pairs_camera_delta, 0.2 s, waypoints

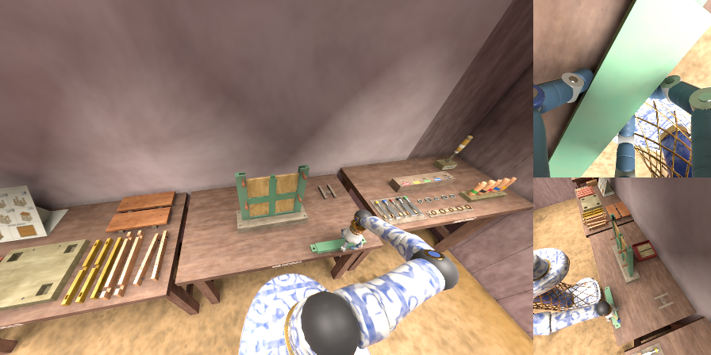R 433 366 963, 0 74 68, 18 67 -72, 46, tips 0 -38 147, 21 18 145, -21 18 144. Base. Head -10 43. Camera 942, 0 -73 -68

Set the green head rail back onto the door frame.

position x=-2 y=-25 z=-22 rotation rx=+0.5 ry=+0.4 rz=+0.3 grip=-15 thumb thumb_x=+0 thumb_y=+19 thumb_z=-5 index index_x=-5 index_y=-15 index_z=-4 middle middle_x=+5 middle_y=-15 middle_z=-4 | base forward=+0 left=+0 turn_left=+0.0
